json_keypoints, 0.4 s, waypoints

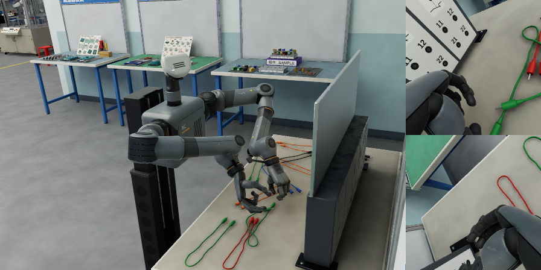R 545 -237 204, 97 4 -24, -17 -55 -82, 36, tips 17 20 124, 26 73 124, 6 73 125, -13 40 67. L 505 30 55, -1 1 -100, -82 57 2, 15, tips 17 -25 108, 26 -68 109, 6 -44 75, -13 -40 67. Base. Camera 919 -1281 921, -46 80 -39, 88 47 -6
{"right": {"points": [428.4, -241.7, 232.0, 549.8, -221.3, 226.6, 540.1, -252.1, 181.0], "thumb": [16.9, 20.5, 123.7], "index": [25.9, 72.9, 124.4], "middle": [5.6, 72.9, 124.5], "ring": [-13.1, 40.0, 66.9]}, "left": {"points": [506.4, 28.3, 175.1, 491.0, 40.0, 55.4, 519.5, 20.0, 54.9], "thumb": [17.4, -24.8, 107.5], "index": [25.9, -67.9, 108.6], "middle": [5.6, -44.1, 75.1], "ring": [-13.1, -40.2, 66.9]}, "base": [0.0, 0.0, 0.000]}

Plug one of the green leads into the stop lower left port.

{"right": {"points": [428.0, -241.8, 232.4, 549.4, -221.3, 227.1, 539.7, -252.1, 181.3], "thumb": [17.1, 20.7, 124.0], "index": [25.7, 73.3, 124.4], "middle": [5.6, 73.1, 124.6], "ring": [-13.0, 40.0, 66.2]}, "left": {"points": [504.7, 8.6, 156.1, 490.7, 19.3, 36.1, 520.2, 0.7, 36.1], "thumb": [17.2, -24.2, 107.6], "index": [25.8, -67.3, 108.7], "middle": [5.6, -44.2, 75.3], "ring": [-13.1, -39.5, 66.9]}}
